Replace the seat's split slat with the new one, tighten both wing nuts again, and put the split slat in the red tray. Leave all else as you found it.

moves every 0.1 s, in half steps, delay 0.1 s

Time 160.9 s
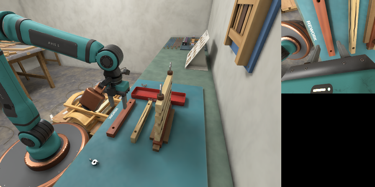C533 R467598375500600500594500467054

hold
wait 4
R497526501
R497554501500502500500
R497586501
R500598500
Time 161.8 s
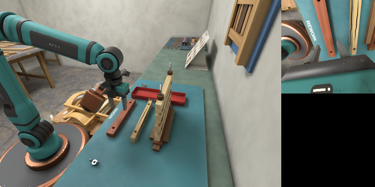C533 R467603376500600500594500467054

R500590500
R498570499
R497542501
R497520501
hold
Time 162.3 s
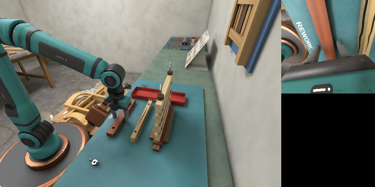C533 R467617376500600500594500466054

hold
hold
R498498499500500500460
R498498499500500500460
R498498499500500500460
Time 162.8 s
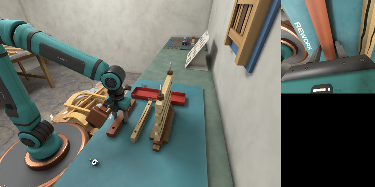C533 R467619376500600500594500466035

R497498501500500500490
R497498501500500500490
R497498501500500500490
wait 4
R504466498
R511434495
R530400492
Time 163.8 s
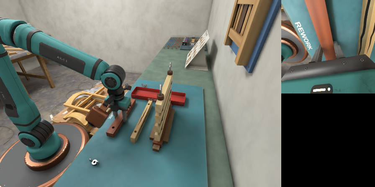C533 R467617375500600500594500466035

R546382486
R563374483
R571372478
R572372479
R571372478
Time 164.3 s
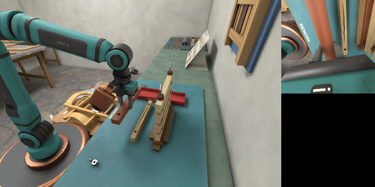C533 R479592372500600500594500466035

R571372478
R572372477
R574372478
R576374477
R579378477
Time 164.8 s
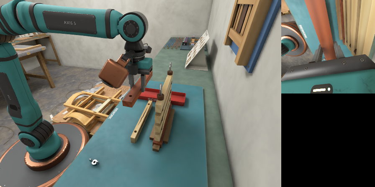C533 R492569368500600500594500466035

R582384476
R582398476
R579416477
R571438478
R561458481
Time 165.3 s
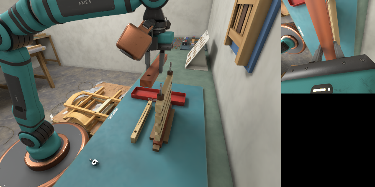C533 R510548363500600500594500466035

R545474484
R528486490
hold
R504496498
hold
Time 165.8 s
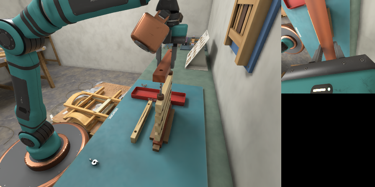C533 R516545361500600500594500466035

hold
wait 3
R497506501
R497518501
R497524501
R497526501
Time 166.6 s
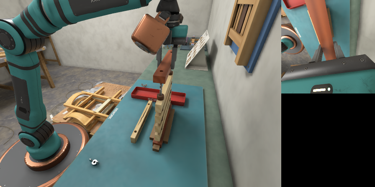C533 R517546361500600500594500466035

R497526498
R496526499
R497520498
hold
R497502501
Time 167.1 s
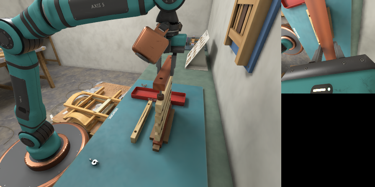C533 R516552361500600500594500466035

hold
hold
hold
R498520499
R498540499
R498550499
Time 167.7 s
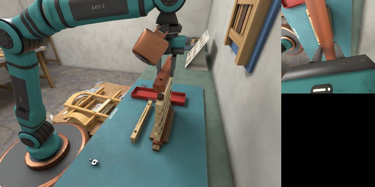C533 R516554361500600500594500466035

R498542499
R496526499
hold
hold
R498498499
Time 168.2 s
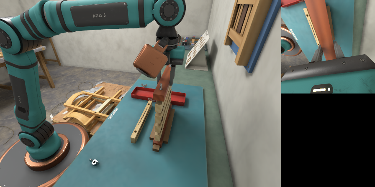C533 R516561361500600500594500466035

hold
hold
R497498501500500500514
R497498501
hold
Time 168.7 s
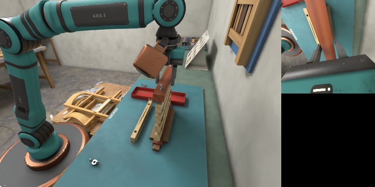C533 R516561361500600500594500466049

hold
R498480499
R498452499500498500500
R485432497500490500500
R463432494500474500500
R430450486500456500500
